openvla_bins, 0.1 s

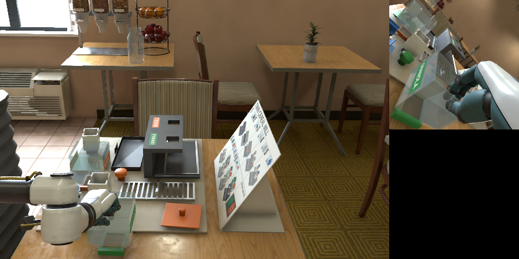R -220 226 967, 23 62 75, 6 -78 63, 0, tips 15 42 124, 25 53 125, 6 56 126, -10 43 56, -22 42 51. Base. Camera 1516, 2 -91 -42

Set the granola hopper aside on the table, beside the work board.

128 128 128 128 128 128 0 128 128 128 128 128 128 128 128 128 128 128 128 128 128 128 128 128 128
